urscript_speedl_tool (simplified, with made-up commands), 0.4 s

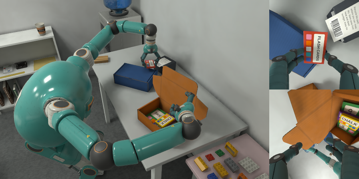R 179 625 706, 6 30 95, -60 77 -20, 63, tips 0 -41 146, 12 39 147, -12 40 146. L 72 731 1200, -1 100 0, 99 1 10, 52, tips 0 35 145, 12 -33 146, -12 -33 146. Base. Camera 855, -3 62 79, 100 4 0

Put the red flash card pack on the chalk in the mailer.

right: speedl(in_tool([0.000, 0.000, 0.000, 0.00, 0.00, 0.00]), a=5)
right: rq_move(127)
right: set_thumb([0.000, 0.000, 0.000])
right: set_index([0.000, 0.000, 0.000])
right: set_middle([0.000, 0.000, 0.000])
left: speedl(in_tool([-0.237, 0.103, 0.001, 0.01, 0.01, 0.23]), a=5)
left: rq_move(180)
left: set_thumb([0.000, 0.000, 0.000])
left: set_index([0.000, 0.000, 0.000])
left: set_middle([0.000, 0.000, 0.000])
set_base([0.000, 0.000, 0.000])
